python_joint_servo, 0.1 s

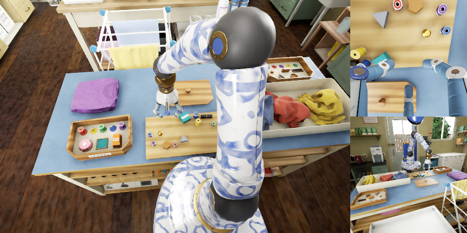R joints -1 27 21 114 -15 43 -24, 447 130 101, -2 -2 -100, 56 83 -3, 59, tips 0 -37 147, 33 18 147, -33 19 147. Torso joints 527. Base. Camera 9 144 738, 54 -5 -84, -10 -100 0
arm.servo_j([-0.026, 0.469, 0.369, 1.998, -0.266, 0.742, -0.418])
arm.gripper.move(0.059)
arm.move_thumb(0.000, -0.037, 0.147)
arm.move_index(0.033, 0.018, 0.147)
arm.move_middle(-0.033, 0.019, 0.147)
torso.move(0.527)
base.move(0.000, 0.000, 0.000)

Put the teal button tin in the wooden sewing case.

arm.servo_j([0.049, 0.454, 0.282, 2.056, -0.197, 0.667, -0.287])
arm.move_middle(-0.033, 0.019, 0.146)
